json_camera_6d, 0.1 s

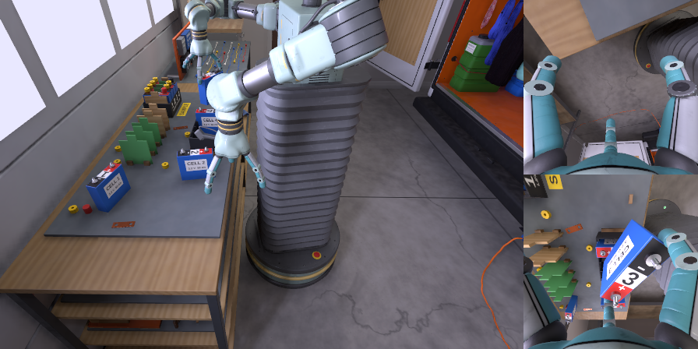R -253 -439 1235, -1 77 64, 86 34 -39, 142, tips 0 -112 126, 71 36 145, -70 35 145. L -75 5 767, -1 77 64, -17 -63 76, 142, tips 0 82 147, 71 -41 147, -71 -41 147. Base. Camera 729, 1 -77 -64
{"right": {"position": [-0.253, -0.439, 1.235], "rotation": [0.516, -0.542, 0.663, 0.856, 0.338, -0.390], "gripper": 0.142, "thumb": [0.000, -0.112, 0.126], "index": [0.071, 0.036, 0.145], "middle": [-0.070, 0.035, 0.145]}, "left": {"position": [-0.075, 0.005, 0.767], "rotation": [-0.986, 0.101, -0.132, -0.166, -0.631, 0.758], "gripper": 0.142, "thumb": [0.000, 0.082, 0.147], "index": [0.071, -0.041, 0.147], "middle": [-0.071, -0.041, 0.147]}, "base": [0.000, 0.000, 0.000]}

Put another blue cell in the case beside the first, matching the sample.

{"right": {"position": [-0.252, -0.434, 1.221], "rotation": [0.319, -0.599, 0.734, 0.948, 0.206, -0.243], "gripper": 0.142, "thumb": [0.000, -0.112, 0.126], "index": [0.051, 0.033, 0.149], "middle": [-0.050, 0.032, 0.149]}, "left": {"position": [-0.075, 0.005, 0.767], "rotation": [-0.986, 0.100, -0.132, -0.166, -0.632, 0.757], "gripper": 0.142, "thumb": [0.000, 0.082, 0.147], "index": [0.071, -0.041, 0.147], "middle": [-0.071, -0.041, 0.147]}, "base": [0.000, 0.000, 0.000]}
